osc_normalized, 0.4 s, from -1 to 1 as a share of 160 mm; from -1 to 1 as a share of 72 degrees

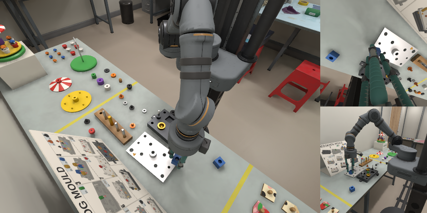R 471 207 75, 1 1 -100, 97 -24 1, 38. Base. Camera 694 293 657, -48 -41 -78, -67 74 3

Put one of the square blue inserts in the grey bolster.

[-0.367, -0.358, 0.047, -0.002, -0.003, -0.167, 0.55, 0.000, 0.000, 0.000]
